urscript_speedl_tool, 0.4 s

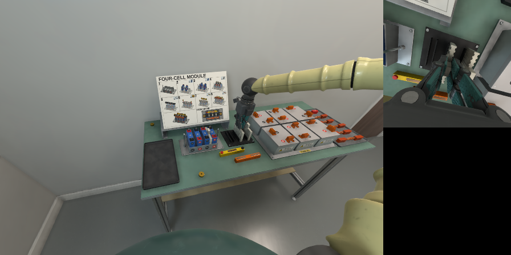R 285 521 637, 0 100 0, 97 0 23, 12. Base. Camera 628, 0 65 76, 100 0 0

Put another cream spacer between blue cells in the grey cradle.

speedl(in_tool([-0.002, -0.047, -0.169, 0.00, 0.00, 0.00]), a=5)
rq_move(255)
set_base([0.000, 0.000, 0.000])
